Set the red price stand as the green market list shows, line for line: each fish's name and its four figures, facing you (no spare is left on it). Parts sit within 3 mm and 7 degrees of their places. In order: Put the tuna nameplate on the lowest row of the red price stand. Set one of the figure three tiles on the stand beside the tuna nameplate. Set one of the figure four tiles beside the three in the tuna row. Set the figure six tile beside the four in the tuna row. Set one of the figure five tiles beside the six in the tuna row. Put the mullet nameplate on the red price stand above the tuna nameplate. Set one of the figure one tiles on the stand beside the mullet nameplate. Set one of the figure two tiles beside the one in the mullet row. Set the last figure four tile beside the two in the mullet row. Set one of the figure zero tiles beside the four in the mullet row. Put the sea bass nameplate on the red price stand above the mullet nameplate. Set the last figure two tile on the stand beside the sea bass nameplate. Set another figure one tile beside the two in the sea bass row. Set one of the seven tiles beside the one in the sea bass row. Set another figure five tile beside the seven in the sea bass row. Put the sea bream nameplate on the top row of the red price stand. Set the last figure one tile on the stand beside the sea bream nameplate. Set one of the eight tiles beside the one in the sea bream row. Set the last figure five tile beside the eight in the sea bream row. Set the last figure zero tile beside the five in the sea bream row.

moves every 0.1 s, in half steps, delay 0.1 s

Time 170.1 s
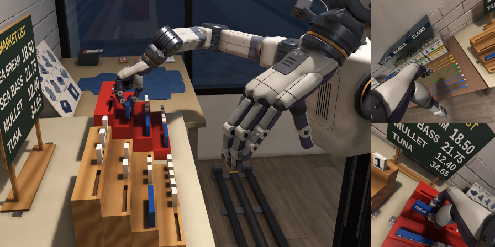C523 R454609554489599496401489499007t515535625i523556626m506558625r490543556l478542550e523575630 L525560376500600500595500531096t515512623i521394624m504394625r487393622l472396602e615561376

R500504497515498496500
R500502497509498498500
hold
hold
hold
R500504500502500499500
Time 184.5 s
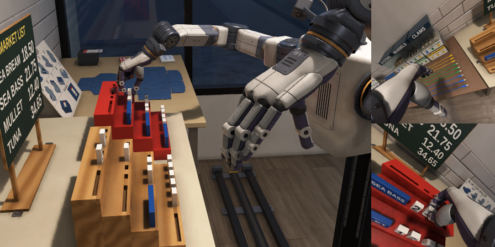C523 R451610585488599498401488491007t515535624i523558625m507557626r490543556l478542551e543577643 L525560376500600500595500531096t515512623i521394624m504394625r487393622l472396602e615561376

R501508502
R500510500
R500512500
R500512500
R500512500
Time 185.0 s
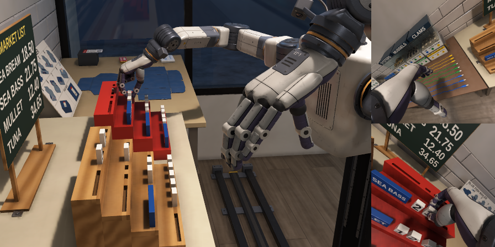C523 R451612585486599499402486488007t515535624i523558625m507557626r490543556l478542551e545577644 L525560376500600500595500531096t515512623i521394624m504394625r487393622l472396602e615561376

R500510500
hold
hold
Rt501513496i500494498m499493497
Rt500505499i500498500m499497499
R500500500499500498500t500499500i500501500m500501500
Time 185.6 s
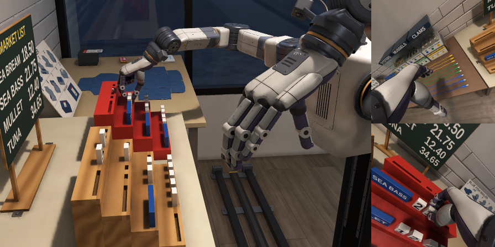C523 R451614585486599499402486488007t515535625i524558625m507557626r490543556l478542551e545577644 L525560376500600500595500531096t515512623i521394624m504394625r487393622l472396602e615561376

R500498500t500497500i499503500m500503500
R500480500t500496500i500505500m501505500
R502456496t500494500i500507500m500508500r500498503l500499503
R509430476t500496500i500504500m500506500r500499503
R520420450m499503500r500498506l501498506
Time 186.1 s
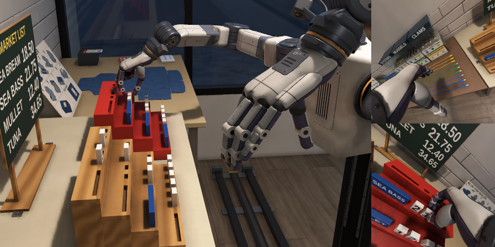C523 R451608585486599498402486488020t515529625i523564626m507564626r490542557l478541552e544577644 L525560376500600500595500531096t515512623i521394624m504394625r487393622l472396602e615561376

R535436416501500502500e459484476
R547468392l500500503e450484470
R553492377r500500502l500500502e440486463
R555506373500502503500r500500502l500500502e432488453
R553514375r500500502
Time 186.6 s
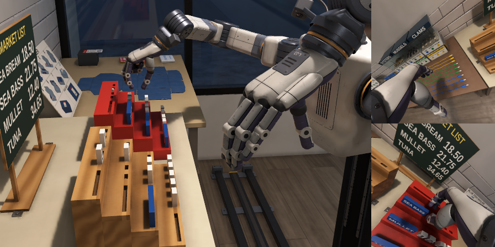C523 R462598560485599499402485488022t515528625i523565626m506566626r490541563l478540558e533574637 L525560376500600500595500531096t515512623i521394624m504394625r487393622l472396602e615560376

R553518377500500503500r500500502
R553524377500500503500
R552528380r500499501
R552534380500502503500e420496390
R551540379e424500377
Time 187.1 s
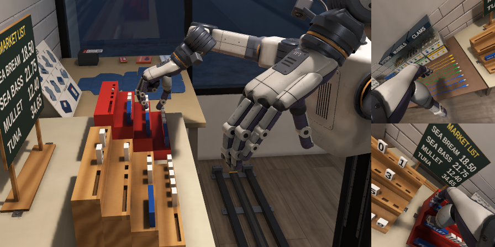C523 R475603529482598498402482490022t515528625i523565626m506566626r490540566l478540559e513572618 L525560376500600500595500531096t515512623i521394624m504394625r487393622l472396602e615560376

R552544380500500503500e434508369
R549548383498500501500e447508367
R545554383498500501500e461490362
R536556385e473474365
R521558389500500503500e486488368
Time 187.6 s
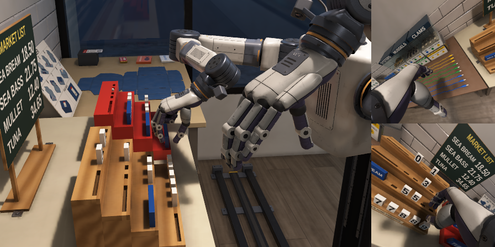C523 R488616499480598498402480490022t515528625i523565626m506566626r490540566l478540559e497572585 L525560376500600500595500531096t515512623i521394624m504394625r487393622l472396602e615561376

R509562396
R503568420
R500564450
R500550477
R501534494
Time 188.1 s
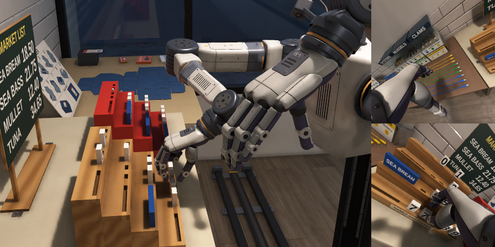C523 R489632478479598498403479491022t515528625i523565626m506566626r490540566l478540559e495575559 L525560376500600500595500531096t515512623i521394624m504394625r487393622l472396602e614561376

R501518502
hold
hold
hold
Rt500506500i500495500m500494500
R500500500499500498500
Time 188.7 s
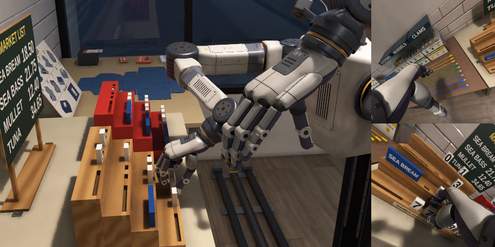C523 R490635478479598498403479490022t515528625i523565626m506566626r490540566l478540559e495578558 L525560376500600500595500531096t515512623i521394624m504394625r487393622l472396602e614561376

R499500498500500497500t500506500i500494500m500494500
Rt500506500i500494500m500494500
Rt500506500i500494500m500494500
R500496500t500503499i500498499m500498499
R501480502t501509496i499497498m500496497r500500499l501500499
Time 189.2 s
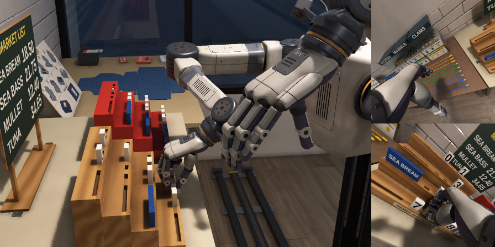C523 R490635478480598498402480490009t515534626i524558626m506558627r490540566l478540559e495578558 L525560376500600500595500531096t515512623i521394624m504394625r487393622l472396602e614561376

R500454503t502515494i499495497m500494496r500500497l501500497
R496416508t502517494i499493497
R493390520499500498500t501515495r500500497
R485392554r500500497l500500498
R476410588500500497500m499493497l500500498
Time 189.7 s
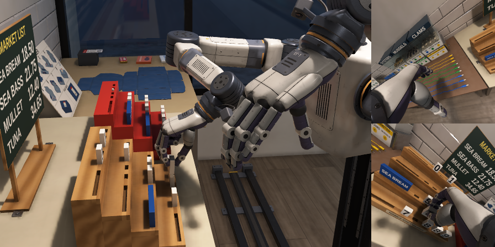C523 R489617481481598498402481491007t515535624i524558625m507558625r490540562l479540556e495569562 L525560376500600500595500531096t515512623i521394624m504394625r487393622l472396602e614561376

R470438616r500500497l500501498
R467458625500500497500
R465470629500500497500r500501497l500501498
R465474629500500497500
R464478632502500496500
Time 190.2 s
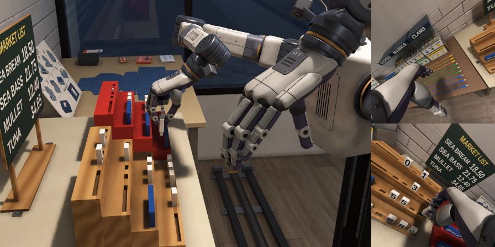C523 R481603511483598498402482490007t515535624i524558625m506558625r490540558l478541553e501563593 L525560376500600500595500531096t515512623i521394624m504394625r487393622l472396602e614561376

R464480632t502515495r500501499l500501498
R463480633500498497500
R464484632500498497500
R464486632500500497500r499501499
R464488635500500497500
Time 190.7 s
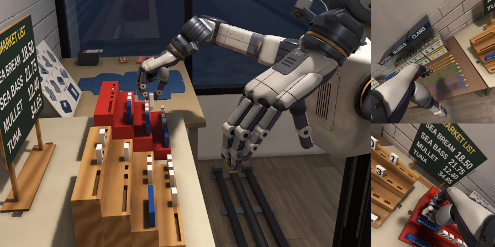C523 R472598545486599498402485489007t515535624i524558625m506558625r490541557l478542551e521568626 L525560376500600500595500531096t515512623i521394624m504394625r487393622l472396602e614561376

R464490635500500497500
R463492630
R456496628
R450502626502500499500
R441512615
